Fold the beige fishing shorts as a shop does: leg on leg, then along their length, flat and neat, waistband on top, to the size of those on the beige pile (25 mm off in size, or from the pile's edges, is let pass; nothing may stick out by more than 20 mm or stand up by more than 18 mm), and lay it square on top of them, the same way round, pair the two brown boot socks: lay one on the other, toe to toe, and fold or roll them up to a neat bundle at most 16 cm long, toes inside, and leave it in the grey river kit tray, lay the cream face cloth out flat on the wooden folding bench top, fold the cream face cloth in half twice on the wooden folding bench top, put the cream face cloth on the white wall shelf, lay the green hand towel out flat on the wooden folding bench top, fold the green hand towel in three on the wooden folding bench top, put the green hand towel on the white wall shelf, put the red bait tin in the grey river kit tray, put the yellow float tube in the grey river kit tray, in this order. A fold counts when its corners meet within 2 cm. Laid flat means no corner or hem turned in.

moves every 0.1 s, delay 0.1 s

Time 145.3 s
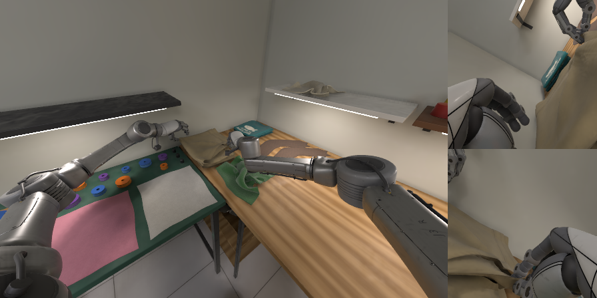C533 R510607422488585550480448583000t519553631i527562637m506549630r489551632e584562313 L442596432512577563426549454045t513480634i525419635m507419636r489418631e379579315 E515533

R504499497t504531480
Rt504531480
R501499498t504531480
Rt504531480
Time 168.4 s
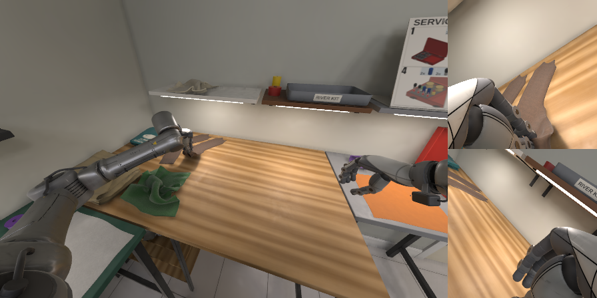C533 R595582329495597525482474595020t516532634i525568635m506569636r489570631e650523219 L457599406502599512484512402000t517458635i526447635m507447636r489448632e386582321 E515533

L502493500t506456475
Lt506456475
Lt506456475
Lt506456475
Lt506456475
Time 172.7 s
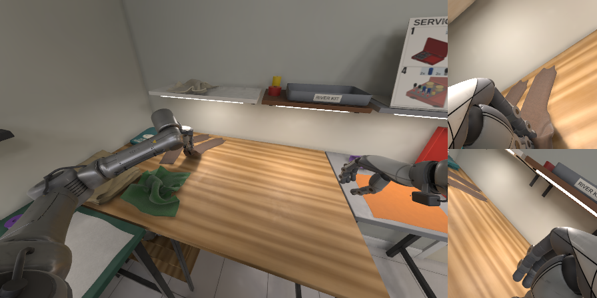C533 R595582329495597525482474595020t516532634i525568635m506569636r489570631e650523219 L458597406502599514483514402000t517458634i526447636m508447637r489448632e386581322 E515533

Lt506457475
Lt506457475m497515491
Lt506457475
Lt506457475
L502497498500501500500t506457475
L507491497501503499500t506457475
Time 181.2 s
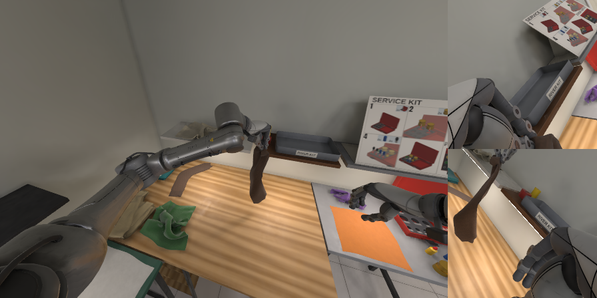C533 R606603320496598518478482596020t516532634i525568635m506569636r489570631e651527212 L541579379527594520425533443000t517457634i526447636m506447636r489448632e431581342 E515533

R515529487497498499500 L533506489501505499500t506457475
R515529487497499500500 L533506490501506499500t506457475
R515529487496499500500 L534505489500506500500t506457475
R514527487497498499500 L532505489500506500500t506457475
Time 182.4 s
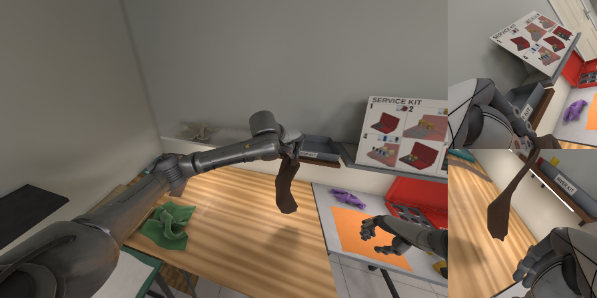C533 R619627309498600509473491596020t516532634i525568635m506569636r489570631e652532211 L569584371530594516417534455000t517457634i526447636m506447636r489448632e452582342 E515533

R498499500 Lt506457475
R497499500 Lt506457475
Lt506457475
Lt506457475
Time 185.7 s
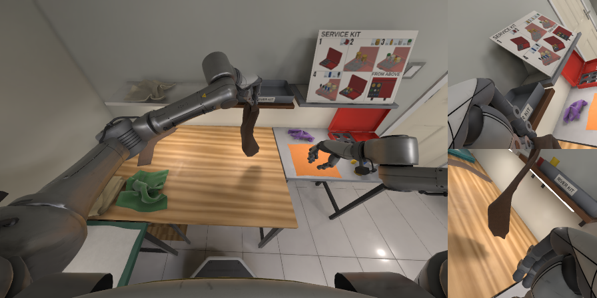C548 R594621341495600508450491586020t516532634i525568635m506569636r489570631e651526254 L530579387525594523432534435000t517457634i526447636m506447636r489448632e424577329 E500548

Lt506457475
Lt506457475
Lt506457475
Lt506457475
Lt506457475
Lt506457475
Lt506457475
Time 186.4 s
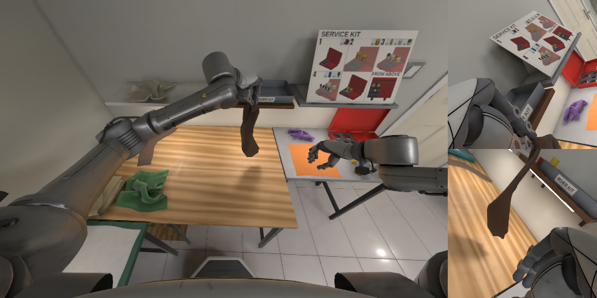C548 R594621341495600508450491586020t516532634i525568635m506569636r489570631e651526254 L530579387525594523432534435000t517457634i526447636m506447636r489448632e424577329 E500548

Lt506457475
Lt506457475
Lt506457475
Lt506457475
L496499500500502500500t506457475
L492500501500505500500t506457475
L486500503500508501500t506457475
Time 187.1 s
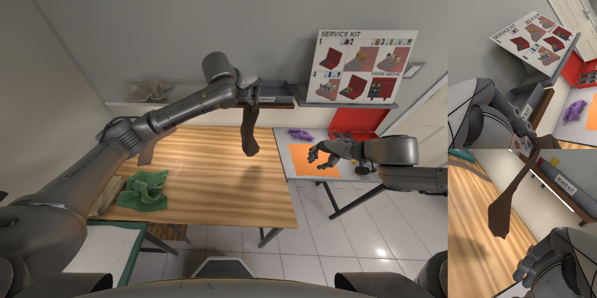C548 R594621341495600508450491586020t516532634i525568635m506569636r489570631e651526254 L529579387525594523431534436000t517457634i526447636m506447636r489448632e424577329 E500548

L482501505499510502500t506457475
L480500506499511502500t506457475
L479501506499512501500t506457475
L479501506499512501500t506457475
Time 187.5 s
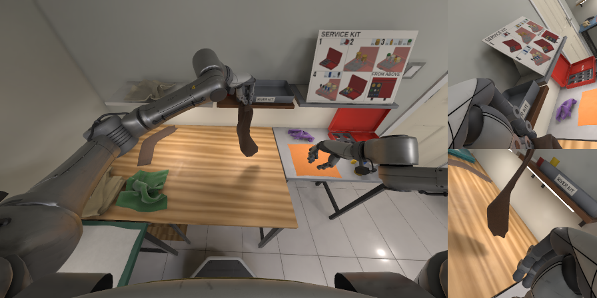C548 R594621341495600508450491586020t516532634i525568635m506569636r489570631e651526254 L523580389525595519422531446000t517457634i526447636m506447636r489448632e417573329 E500548

L480500506499512501500t506457475
L480499506499512502500t506457475
L480500506499512502500t506457475
L479501506499511502500t506457475e494486501
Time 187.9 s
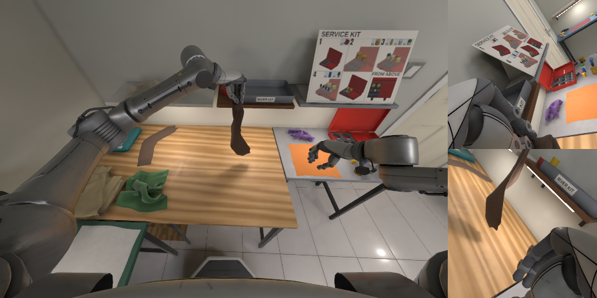C548 R594621341495600508450491586020t516532634i525568635m506569636r489570631e651526254 L515581392526596513413529460000t517457634i526447636m506447636r489448632e412568328 E500548

L480501506499511501500t506457475e498489502
L483500505499510501500t506457475
L486500503499508501500t506457475
L492499501499505501500t506457475
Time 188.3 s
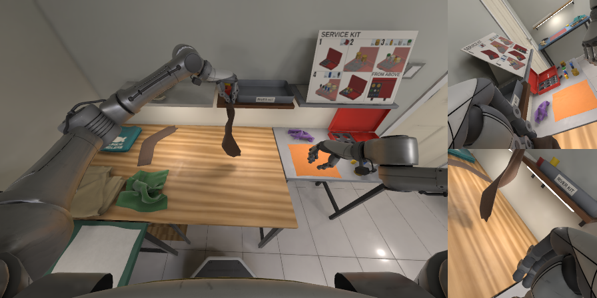C548 R594622341495600508450491586020t516532634i525568635m506569636r489570631e651526254 L507582395526596507407527474000t517457634i526447636m506447636r489448632e409565329 E500548

L496499500t506457475
Lt506457475
Lt506457475
Lt506457475
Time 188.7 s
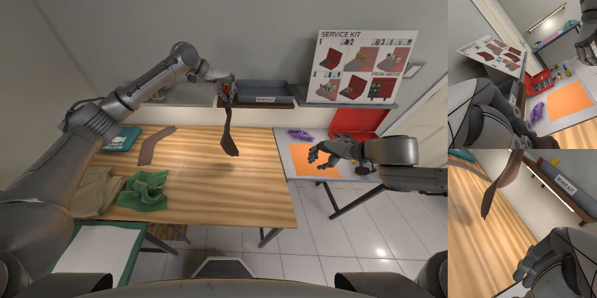C548 R594622341495600508450491586020t516532634i525568635m506569636r489570631e651526254 L505582395525597505406526478000t517457634i526447636m506447636r489448632e410564329 E500548

Lt506457475
Lt506457475
Lt506457475
Lt506457475
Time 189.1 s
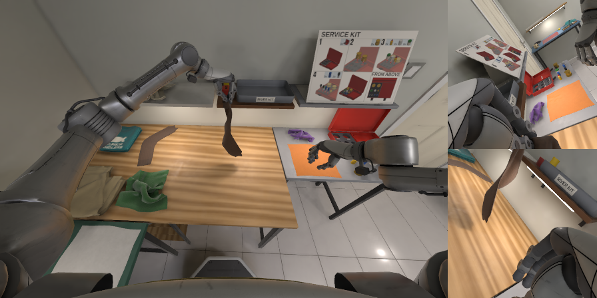C548 R594622341495600508450491586020t516532634i525568635m506569636r489570631e651526254 L505582395525597505406526478000t517457634i526446636m506447636r489448632e410564329 E500548

Lt506457475
Lt506457475
Lt506457475
Lt506457475i491526486
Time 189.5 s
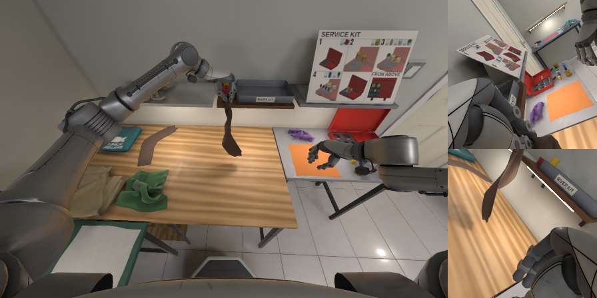C548 R594622341495600508450491586020t516532634i525568635m506569636r489570631e651526254 L505582395525597505406526478000t517457634i526446636m506447636r489448632e410564329 E500548

Lt506458475
Lt506457475
Lt506457475
Lt506457475
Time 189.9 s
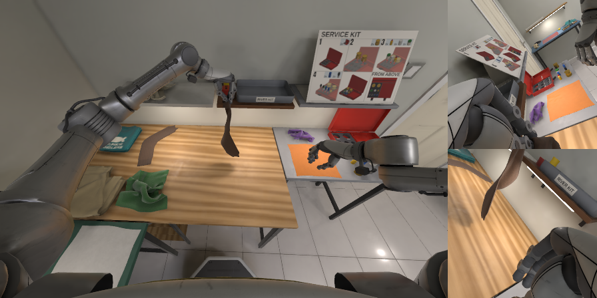C548 R594622341495600508450491586020t516532634i525568635m506569636r489570631e651526254 L505582395525597505406526478000t517457634i526447635m506447636r489448632e410564329 E500548

Lt506457475
Lt506458475
Lt506458475
Lt506457475
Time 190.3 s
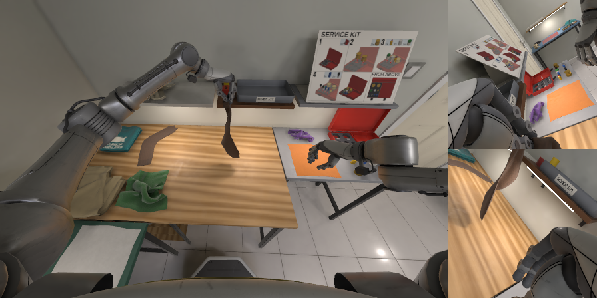C548 R594622341495600508450491586020t516532634i525568635m506569636r489570631e651526254 L505582395525597505406526478000t517457634i526447635m506447636r489448632e410564329 E500548

Lt506458475
Lt506458475
Lt506458475
Lt506458475
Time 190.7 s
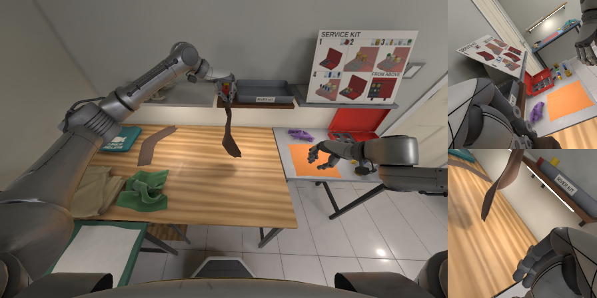C548 R594622341495600508450491586020t516532634i525568635m506569636r489570631e651526254 L505582395525597505406526478000t517457634i526447635m506447636r489448632e410564329 E500548

Lt506458475
Lt506458475
Lt506458475
Lt506458475
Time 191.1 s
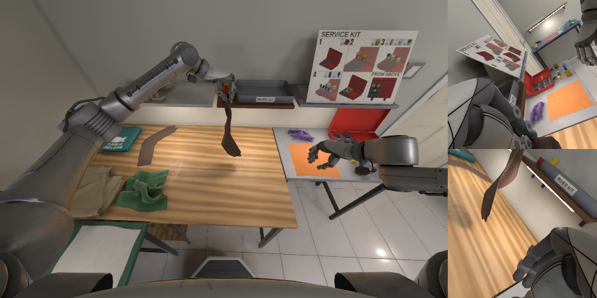C548 R594622341495600508450491586020t516532634i525568635m506569636r489570631e651526254 L505582395525597505406526478000t517457634i526447635m506447636r489448632e410564329 E500548

Lt506458475
Lt506458475
Lt506458475
Lt506458475
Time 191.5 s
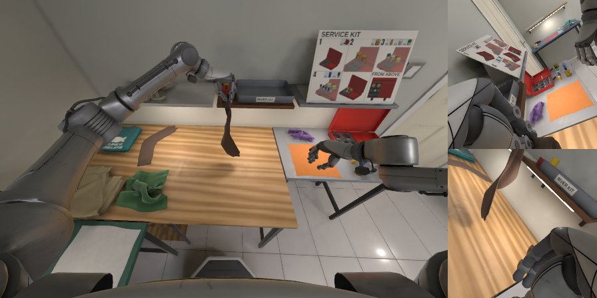C548 R594622341495600508450491586020t516532634i525568635m506569636r489570631e651526254 L505582395525597505406526478000t517457634i526447635m506447636r489448632e410564329 E500548

Lt506458475
Lt506458475
Lt506458475
Lt506458475
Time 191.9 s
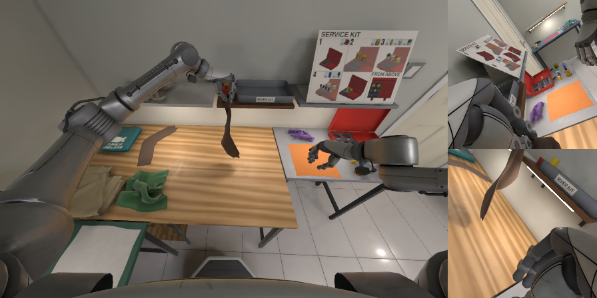C548 R594622341495600508450491586020t516532634i525568635m506569636r489570631e651526254 L505582395525597505406526478000t517457634i526447635m506447636r489448632e410564329 E500548

Lt506458475
Lt506458475
Lt506458475
Lt506458475
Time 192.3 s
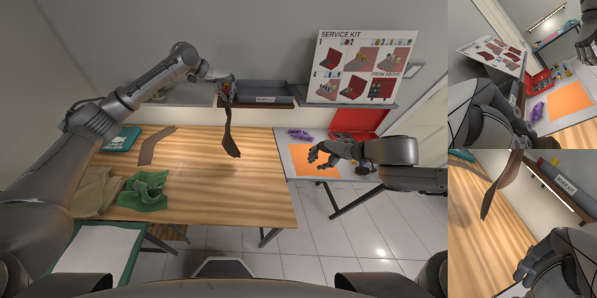C548 R594622341495600508450491586020t516532634i525568635m506569636r489570631e651526254 L505582395525597505406526478000t517457634i526447635m506447636r489448632e410564329 E500548

Lt506458475
Lt506458475
Lt506458475
Lt506458475
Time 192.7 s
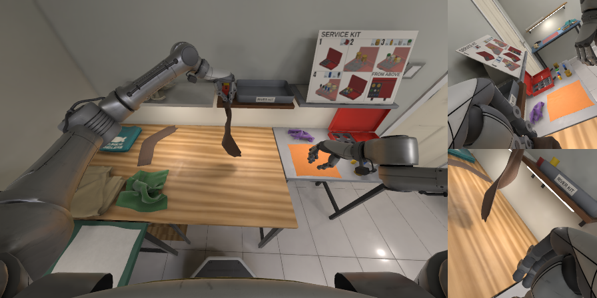C548 R594622341495600508450491586020t516532634i525568635m506569636r489570631e651526254 L505582395525597505406526478000t517457634i526447635m506447636r489448632e410564329 E500548

Lt506458475
Lt506458475
Lt506458475
Lt506458475
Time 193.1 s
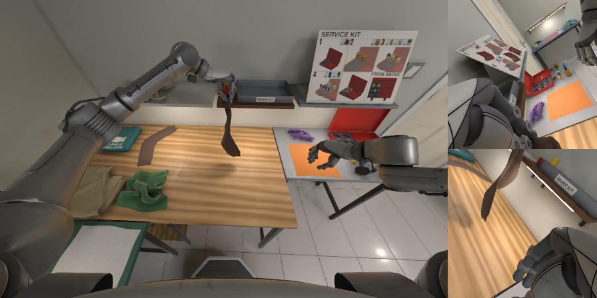C548 R594622341495600508450491586020t516532634i525568635m506569636r489570631e651526254 L505582395525597505406526478000t517457634i526447635m506447636r489448632e410564329 E500548

Lt506458475
Lt506458475
Lt506458475
Lt506458475
Lt506458475
Lt506458475
Lt506458475
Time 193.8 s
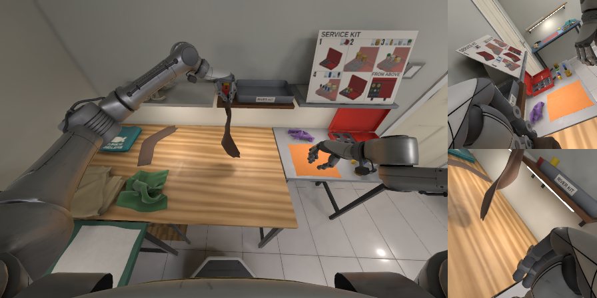C548 R594622341495600508450491586020t516532634i525568635m506569636r489570631e651526254 L505582395525597505406526478000t517457634i526447635m506447636r489448632e410564329 E500548

Lt506458475
Lt506458475
Lt506458475
Lt506458475
Lt506458475
Lt506458475
Lt506458475
L498502497t506458475
L497505496t506458475
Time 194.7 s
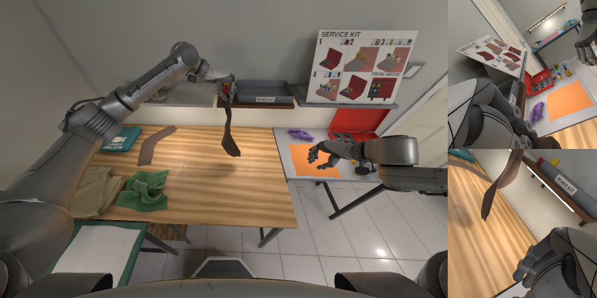C548 R594622341495600508450491586020t516532634i525568635m506569636r489570631e651526254 L505582395525597505406526478000t517457634i526447635m506447636r489448632e410564329 E500548

L495511493t506458475
L493515490t506458475
L491518488500499500500t506458475
L491519486t506458475
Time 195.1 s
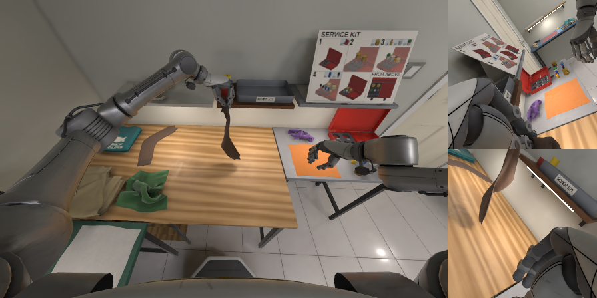C548 R594622341495600508450491586020t516532634i525568635m506569636r489570631e651526254 L503587392525597505406526478000t517457634i526447635m506447636r489448632e407567327 E500548

L489520484500498501500t506458475
L487520481500497501500t506458475
L486520479500496501500t506458475
L485521478500496501500t506458475
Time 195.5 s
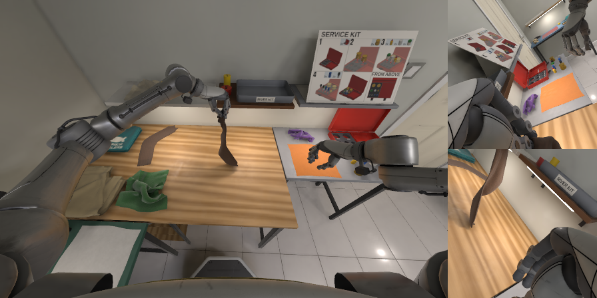C548 R594622341495600508450491586020t516532634i525568635m506569636r489570631e651526254 L499596386524597507407525474000t517457634i526447635m506447636r489448632e400573322 E500548

L485521477499495501500t506458475
L485522478499494501500t506458475
L485522479499493502500t506458475
L486523478499492502500t506458475
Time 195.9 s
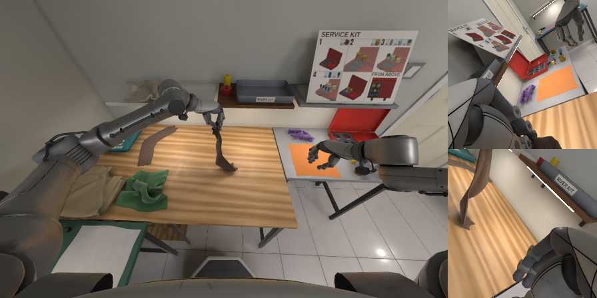C548 R594622341495600508450491586020t516532634i525568635m506569636r489570631e651527254 L493606377522597508409523466000t517457634i526447635m506447636r489448632e391580315 E500548

L486523478498492502500t506458475
L486524479498492502500t506458475
L486524479499491502500t506458475
L486525479499491502500t506458475
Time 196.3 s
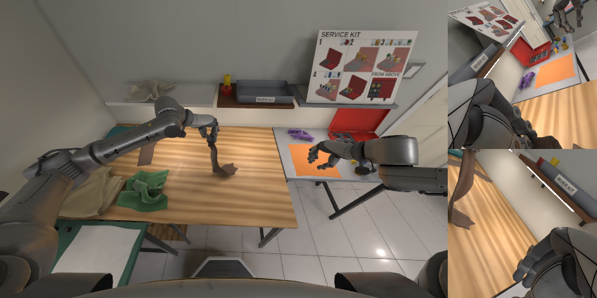C548 R594622341495600508450491586020t516532634i525568635m506569636r489570631e651527254 L486617367517598508414519453000t517457634i527447636m506447636r489448632e384589304 E500548

L486524479499491502500t506458475
L486524479499491503500t506458475
L486524479499491503500t506458475
L486524479498491502500t506458475
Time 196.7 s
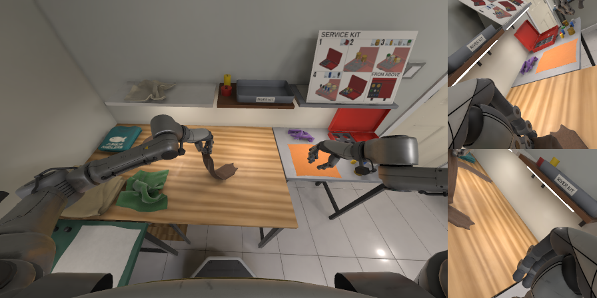C548 R594622341495600508450491586020t516532634i525568635m506569636r489570631e651527254 L481626360513599509419516443000t517457634i527447635m506447636r489448632e381596297 E500548

L486524479498491502500t506458475
L485524479498491502500t506458475
L486524479498491502500t506458475
L486524479498491502500t506458475
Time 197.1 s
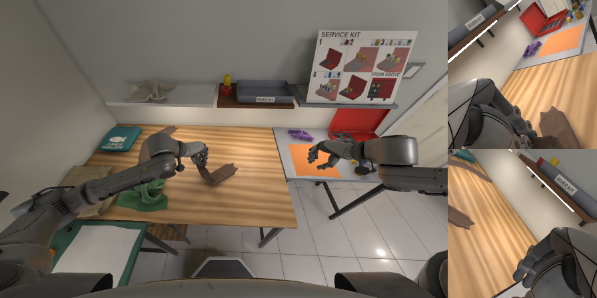C548 R594622341495600508450491586020t516532634i525568635m506569636r489570631e651527254 L475637352509599508428512432000t517457634i527447636m506447636r489448632e378604287 E500548

L486524479498491502500t506458475
L486524479498490502500t506458476
L486524479498490502500t506458476
L486523480498491502500t506458476
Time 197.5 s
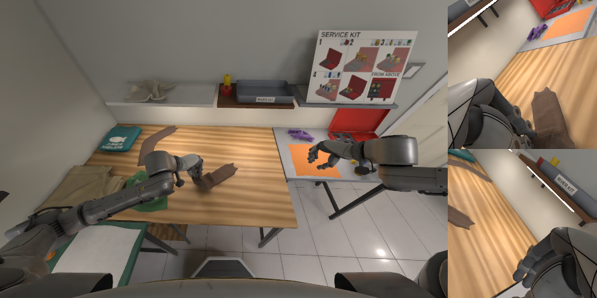C548 R594622341495600508450491586020t516532634i525568635m506569636r489570631e651527254 L469647343506600506438508422000t517456634i527446636m506447636r489448632e377612275 E500548

L486523480499492502500t506458476
L486523479499492502500t506458476
L486523479498492501500t506458476
L485523479498493501500t506458476
